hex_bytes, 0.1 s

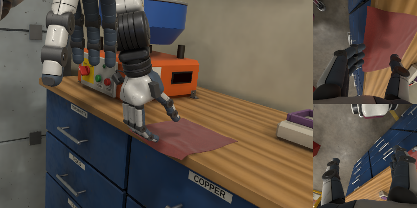R -88 58 385, 0 100 0, 9 0 100, 126, tips 0 -75 145, 23 74 147, 0 74 147, -23 74 147. L 13 249 702, 27 94 22, 73 -35 59, 66, tips 0 76 144, 23 -8 147, 0 -8 147, -23 -8 147. Camera 1178, 3 26 97, 100 -10 0

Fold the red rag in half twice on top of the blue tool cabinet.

8007FF8008008008000008008008008008008008008008008008008007F77B285F77D7F4814781800800800800800800800800800800800800
